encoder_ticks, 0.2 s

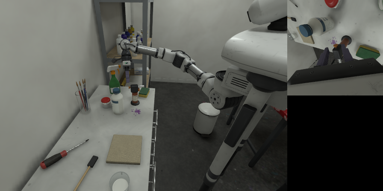R joints 21 99 -81 69 -57 104 -1, 753 205 1031, -39 24 -89, 74 -49 -46, 40. Torso joints 610. Camera 55 643 1463, 64 -53 -56, -63 -78 1
2284,3174,1130,2832,1400,3237,2037,40,610

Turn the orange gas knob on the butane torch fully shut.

2284,3170,1132,2829,1399,3240,2019,40,610
